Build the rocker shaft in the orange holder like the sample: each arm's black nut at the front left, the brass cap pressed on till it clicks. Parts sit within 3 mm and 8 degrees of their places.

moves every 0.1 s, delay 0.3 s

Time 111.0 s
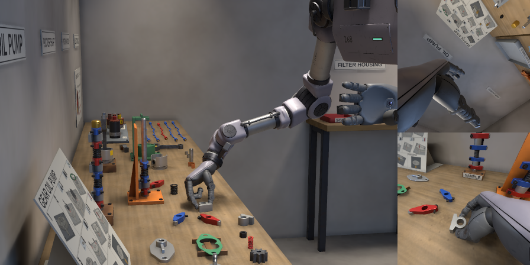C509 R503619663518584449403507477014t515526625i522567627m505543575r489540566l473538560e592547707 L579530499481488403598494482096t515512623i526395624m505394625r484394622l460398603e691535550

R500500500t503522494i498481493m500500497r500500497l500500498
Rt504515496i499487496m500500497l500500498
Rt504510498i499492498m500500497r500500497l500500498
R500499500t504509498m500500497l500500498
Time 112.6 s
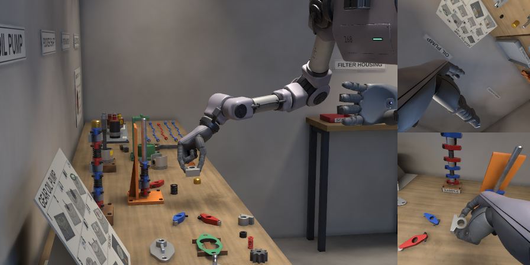C509 R493590669501589454402511519012t514527624i522563625m505545563r488543556l472540551e592538718 L579530499481488403598494481096t515512623i526395624m505394625r484394622l460398603e691535550

R488472515502528504500
R488472516501528504500
R488472516500529504500
R488473516499528504500
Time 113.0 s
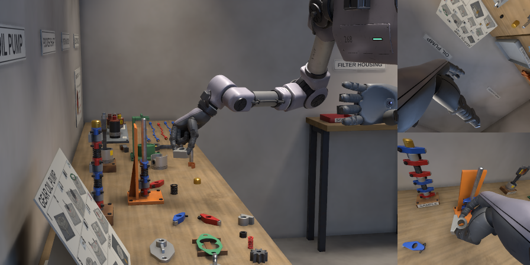C509 R486579675484591461415508552012t513527624i522563625m505545563r488543556l472540551e590540716 L579530499481488403598494482096t515512623i526395624m505394625r484394622l460398603e691535550

R488472515498528505500
R488473515497528506500
R487475515497527506500
R485477514496526505500t506521494
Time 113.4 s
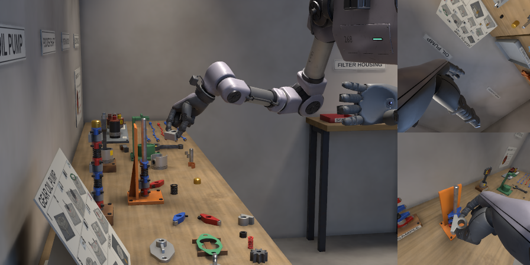C509 R480565683462588472447503585012t513527624i522563625m505545563r488543556l472540551e583547706 L579530499481488403598494482096t515512623i526395624m505394625r484394622l460398603e691535550

R484480512496524505500
R485485509497520505500
R489491506498514504500
R492495503498509502500t504518495i498483494
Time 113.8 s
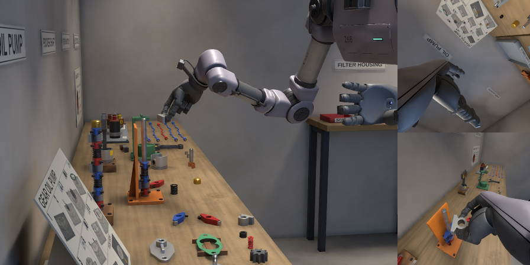C509 R474554690446583485482506598012t514527624i522563625m505545563r488543556l472540551e572550696 L579530499481488403598494482096t515512623i526395624m505394625r484394622l460398603e691535550

R496498502t504512497i499489496m500500499
Rt503510498i499491497
hold
Rt502510498
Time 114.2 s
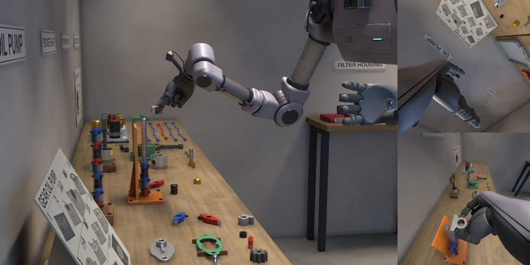C509 R469550693440580493500509600013t515526624i522563626m505545563r488543556l472540551e565551691 L579530499481488403598494482096t515512623i526395624m505394625r484394622l460398603e691535550

hold
hold
hold
R491501499
R482503498500499500500
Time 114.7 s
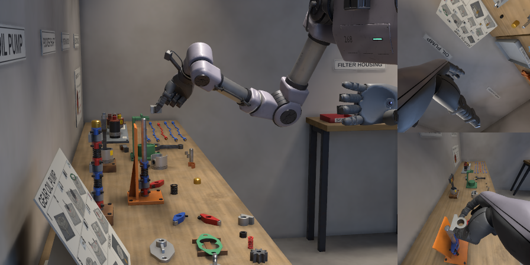C509 R469550693440580493500509600013t516526624i522564626m505545562r488543556l472540551e565551691 L579530499481488403598494482096t515512623i526395624m505394625r484394622l460398603e691535550

R478503496
R480503497500499499500
R485504498
R490505499
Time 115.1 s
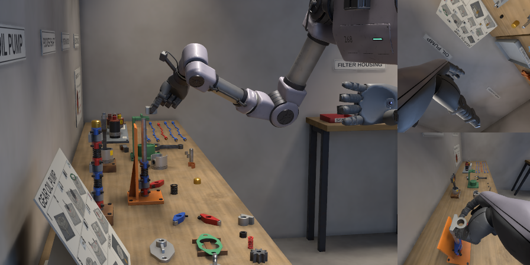C509 R463551692441580493499509600013t516526624i522564626m505545562r488543556l472540551e561551687 L579530499481488403598494482096t515512623i526395624m505394625r484394622l460398603e691535550

R495507499
R499510500
R501515500
R501520500
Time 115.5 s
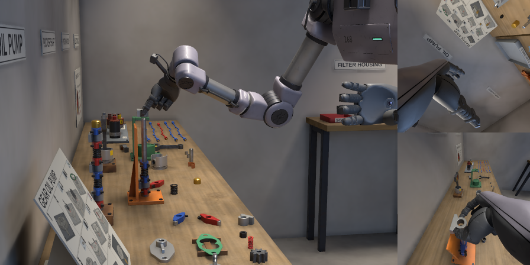C509 R458554691441581492499509600013t516526624i522564626m505545562r488543556l472540551e558551683 L579530499481488403598494482096t515512623i526395624m505394625r484394622l460398603e691535550

R500529500
R500539500
R500545500
R500546500
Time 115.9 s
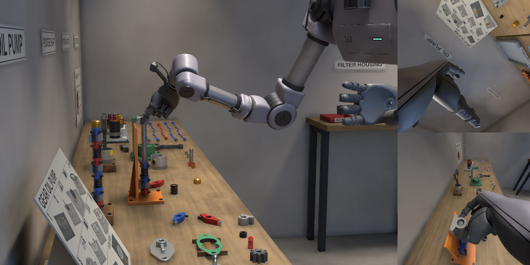C509 R458562691441581492499509600013t516526624i522564625m505545562r488543556l472540551e562553682 L579530499481488403598494482096t515512623i526395624m505394625r484394622l460398603e691535550

R500542500t501513497i499489497
R500533500t501510498i499491498
R500524500t501512497i499488497
R500514500t501507499i499493498
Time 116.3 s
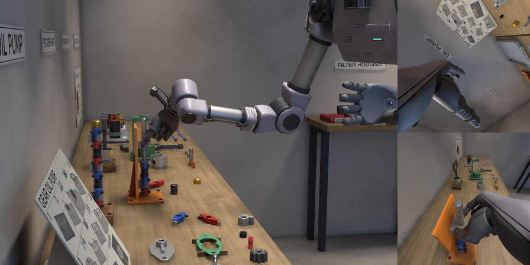C509 R458581691441581492499509600013t515526624i522564625m505545562r488543556l472540551e567555679 L579530499481488403598494482096t515512623i526395624m505394625r484394622l460398603e691535550

R500507500t501502499i500497499
Rt501500500i500501500
Rt501500500
Rt500499500i500501500
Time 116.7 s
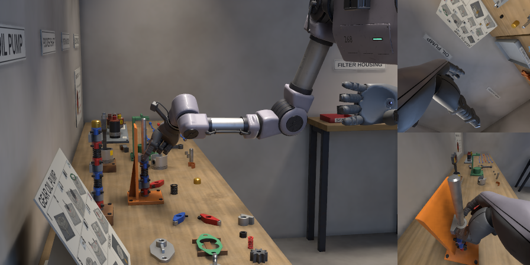C509 R458588691441581492499509600014t514526624i522564626m505545562r488543556l472540551e568556678 L579530499481488403598494482096t515512623i526395624m505394625r484394622l460398603e691535550

hold
Rt500497500i500503500
Rt500494500i501507500m500499503r500499503l500499502
Rt500496500m500498507r500499505l501498505
Rt500498500m500498508r500499505l501498506
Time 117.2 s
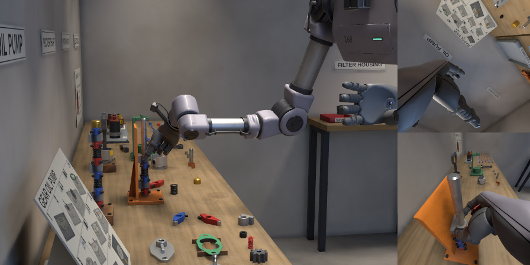C509 R458588691441581492499509600016t515524624i522566626m505545562r488543556l472540551e568556678 L579530499481488403598494482096t515512623i526395624m505394625r484394622l460398603e691535550

Rm500499507r500499506l500499505
Rm500501505r500499505l500500503
Rr500499504l500500502
Rm500501502
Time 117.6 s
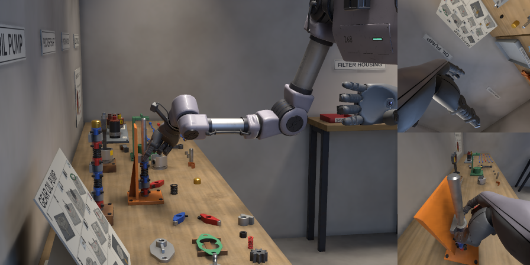C509 R458588691441581492499509600023t515520624i523573626m505543568r488542560l473538556e568556678 L579530499481488403598494482096t515512623i526395624m505394625r484394622l460398603e691535550

hold
hold
R510495502
R521490504
R529492511501502499500
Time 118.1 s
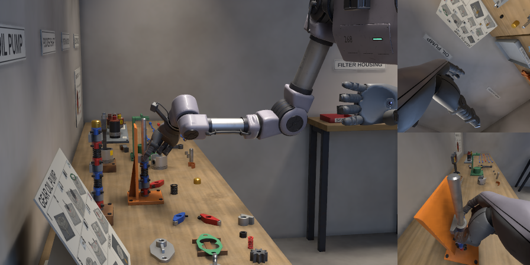C509 R458588691441581492499509600024t515520624i523573626m505544574r489540566l473538559e568556678 L579530499481488403598494482096t515512623i526395624m505394625r484394622l460398603e691535550

R530499519502504499500t500499500i500501500
R522514532502510498500t500496500i500504500
R512528544502516496500t501492500i501508500
R501535550502520496500t500490500i501510500
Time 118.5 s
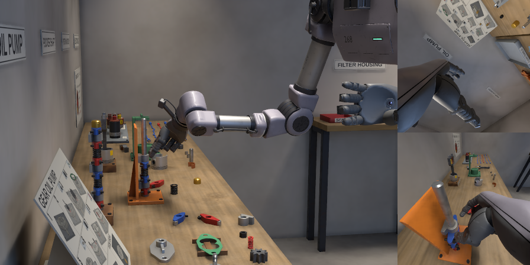C509 R467586694442581494501508600024t515520624i523573626m505544574r489540566l473538559e577556685 L579530499481488403598494482096t515512623i526395624m505394625r484394622l460398603e691535550

R494536551502522498500t500489500i501511500
R489535548501523499500t500489500i501511500
R486530541500522499500t500489500i501510500
R488523530499518500500t500489500i501510500
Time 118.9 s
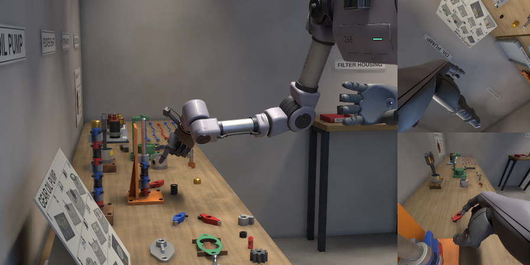C509 R471598713446583510525505597037t515511624i524582626m505544574r489540566l473538559e571554689 L579530499481488403598494481096t515512623i526395624m505394625r484394622l460398603e691535550

R491515519500512500500t500491500i501508500
R496508509500506500500
hold
hold
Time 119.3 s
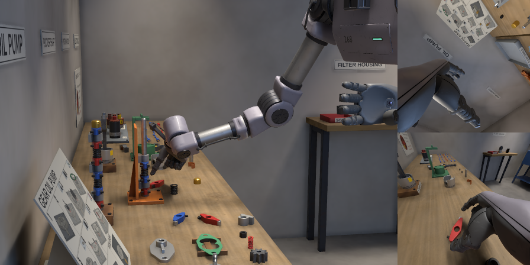C509 R467609730451584524551505586058t515497625i525596626m505544574r489540566l473538559e554549684 L579530499481488403598494481096t515512623i526395624m505394625r484394622l460398603e691535550

hold
hold
hold
hold
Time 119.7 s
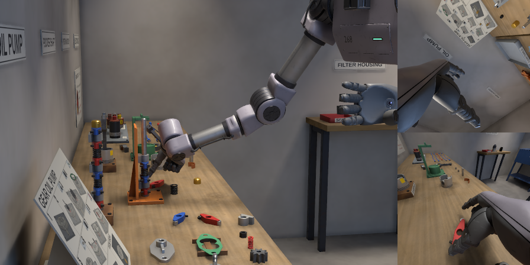C509 R466610731452584526554505584063t515493624i525599626m505544574r489540566l473538559e552548683 L579530499481488403598494482096t515512623i526395624m505394625r484394622l460398603e691535550

R500507500
R500515499
R500518499
R501517499
R500515500
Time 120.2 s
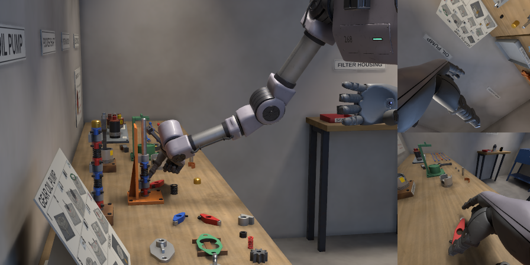C509 R466612731452584526554505584063t515493624i525599626m505544574r489540566l473538559e552548682 L579530499481488403598494482096t515512623i526395624m505394625r484394622l460398603e691535550

R500512500t500501500
R500507500t500505500i499497500
Rt500508500i499493500
Rt500510500i499491500
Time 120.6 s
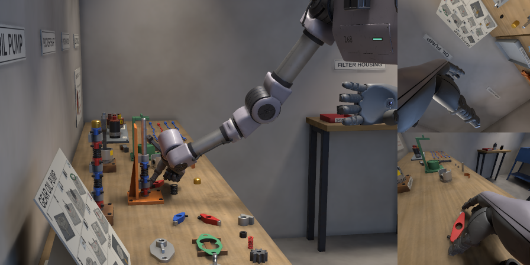C509 R466619731452584526554505584063t515493624i525599626m505544574r489540566l473538559e548547679 L579530499481488403598494482096t515512623i526395624m505394625r484394622l460398603e691535550

Rt500509499i499491499
Rt500499500i500502500
Rt501506501i500496501m500500499r500500499
Rt501513501i499488501m500500497r500500497l500500497
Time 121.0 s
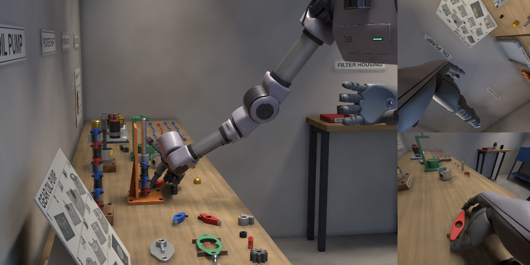C509 R466620731452584526554505584051t515502624i525592626m505544574r489540566l473538559e547546678 L579530499481488403598494482096t515512623i526395624m505394625r484394622l460398603e691535550

Rt501517500i499483500
Rt501516500m500500497r500500497
Rt501518500i499484500m500500497r500500497l500500498
Rm500500497l500500498
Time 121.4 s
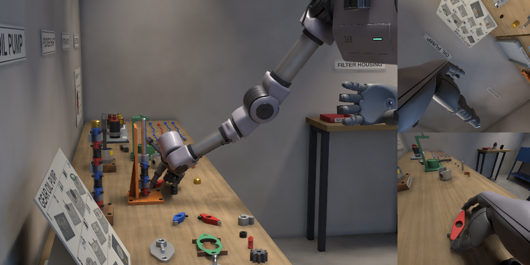C509 R466620731452584526554505584050t514503625i525591626m505544571r489540563l473538557e547546678 L579530499481488403598494482096t515512623i526395624m505394625r484394622l460398603e691535550

Rm500500497r500500497l500500498
R500498500i499484500m500500497l500501498
R500490500m500500497r500501497l500501498
R500478500
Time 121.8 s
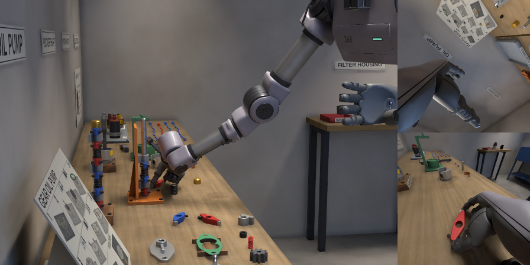C509 R466620731452584526554505584049t514503625i525591626m505544568r489540560l473538555e547546678 L579530499481488403598494482096t515512623i526395624m505394625r484394622l460398603e691535550

R500466499500499500500t504517500m500500497r500501498l500501498
R500455495500498499500
R501450486500494497500
R501447477499489496500m500501499r500501499l500501499
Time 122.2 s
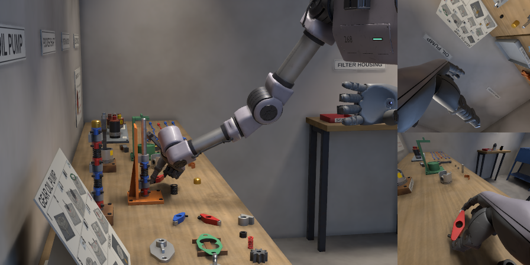C509 R466612731452584526553505585049t513503625i525591626m505544565r488541557l473539552e552548682 L579530499481488403598494482096t515512623i526395624m505394625r484394622l460398603e691535550

R503446471499485496500
R505447469499483497500
R507448467498481498500
R508450468498479499500
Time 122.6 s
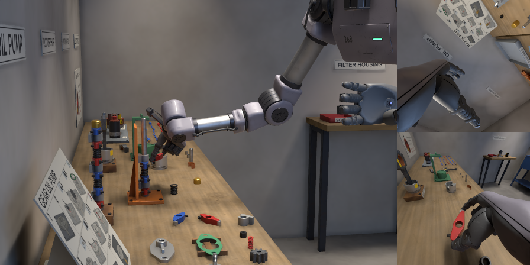C509 R467590722453586518541503591050t514503625i525591626m505545563r488542556l472540551e561550690 L579530499481488403598494482096t515512623i526395624m505394625r484394622l460398603e691535550

R508449466498476500500
R506451467499476501500
R499457469499476503500
R493464473500478504500
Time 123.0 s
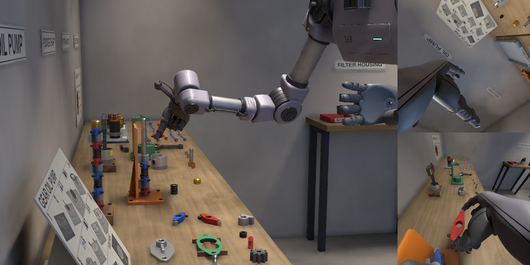C509 R470568707451587502512505599050t514503625i525591626m505545562r488542556l472540550e568549698 L579530499481488403598494482096t515512623i526395624m505394625r484394622l460398603e691535550

R491474480500484503500
R492483487499490503500
R495492494499495502500
hold
